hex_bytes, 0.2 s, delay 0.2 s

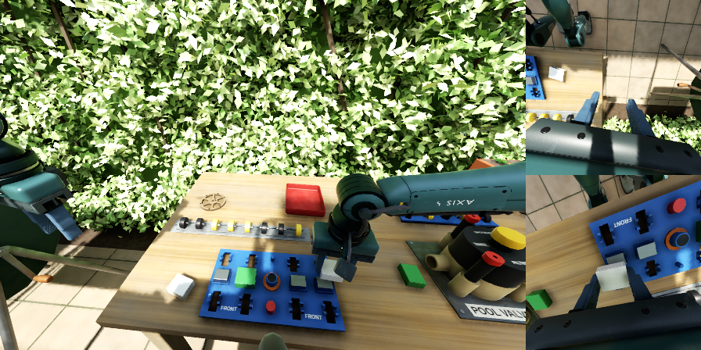R 155 390 224, 0 100 1, -98 0 18, 46. L -389 268 230, 0 100 -1, -97 0 25, 49. Base. Camera 461, 0 53 85, 100 0 0

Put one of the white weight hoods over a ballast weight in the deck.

81881782B8037FB7D4ABF8008008008008008008ED800800800
